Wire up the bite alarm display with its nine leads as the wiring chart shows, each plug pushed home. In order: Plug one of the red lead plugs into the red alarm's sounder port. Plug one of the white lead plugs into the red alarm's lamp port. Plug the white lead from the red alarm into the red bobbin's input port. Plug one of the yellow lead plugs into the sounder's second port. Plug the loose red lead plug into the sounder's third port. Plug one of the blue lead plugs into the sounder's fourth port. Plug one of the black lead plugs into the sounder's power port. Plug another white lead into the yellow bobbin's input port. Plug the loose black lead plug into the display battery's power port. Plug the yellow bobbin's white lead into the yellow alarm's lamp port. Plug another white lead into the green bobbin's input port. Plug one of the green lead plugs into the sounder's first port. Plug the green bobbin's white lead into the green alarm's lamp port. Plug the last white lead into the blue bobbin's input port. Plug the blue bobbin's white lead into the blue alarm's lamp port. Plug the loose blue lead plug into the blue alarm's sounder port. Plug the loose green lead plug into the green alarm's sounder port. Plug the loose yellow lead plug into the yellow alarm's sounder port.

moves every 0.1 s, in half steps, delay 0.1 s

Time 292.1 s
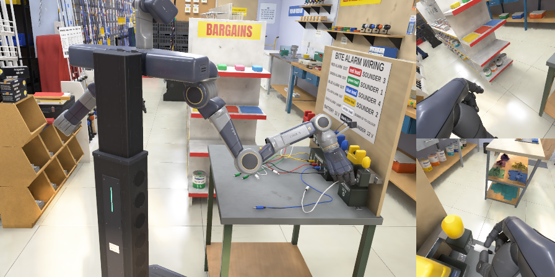C520 R635635529547586521506521402001t519536606i518557609m506545562r490543556l478542551e540620529 L417621675525597492471500404072t515512623i515394624m506456574r490460566l479461559e349617611

R505498498
R509498500
R511498501
R511500501
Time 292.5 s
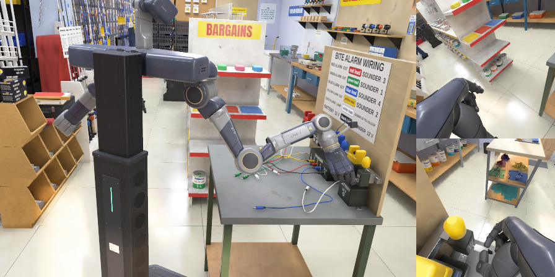C520 R636635529547586521506521402000t519536606i518557609m506545562r490543556l478542551e540620529 L417621675525597492471500404072t515512623i515394624m506456574r490460566l479461559e349617611

R509498500
hold
hold
R507498499500498500500
